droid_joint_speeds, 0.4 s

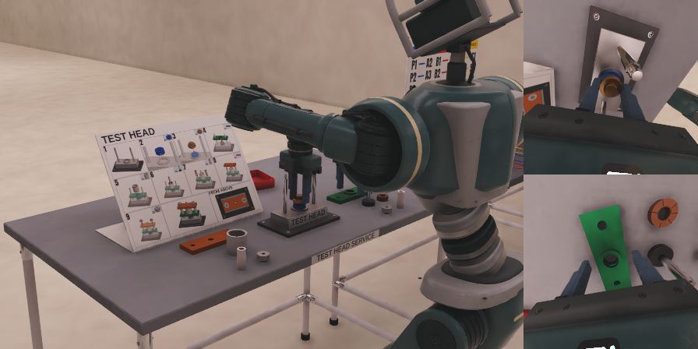R joints 87 47 -103 90 -92 75 -47, 501 -260 28, 0 0 -100, -100 0 0, 70. L joints 97 13 -108 88 98 -74 -15, 455 7 74, 0 0 -100, -100 -3 0, 35. Torso joints 376. Base. Camera -645 1149 628, 71 -64 -30, -67 -74 0

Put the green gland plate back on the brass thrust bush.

[-0.04, -0.02, -0.04, -0.03, -0.02, -0.07, -0.01, 0.36, -0.04, 0.00, 0.00, -0.01, -0.03, 0.01, -0.42, 1.00, 0.000, 0.000, 0.000, 0.000]
